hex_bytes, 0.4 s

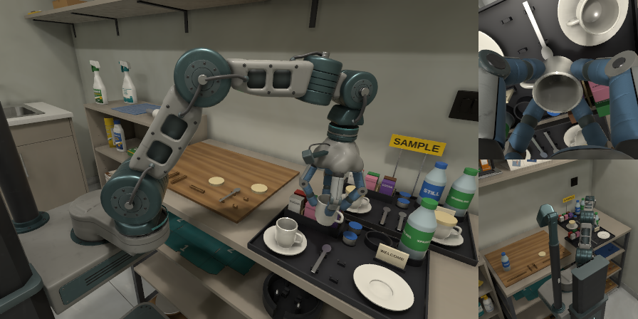R 221 314 500, -1 100 0, 22 0 98, 46, tips 0 -32 157, 32 0 157, 0 33 157, -34 0 157. Base. Camera 1319, 1 39 92, 100 -3 0

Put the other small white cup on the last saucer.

4904E090D8037FE5B2CD4800800800800800800800800800800800800800800800
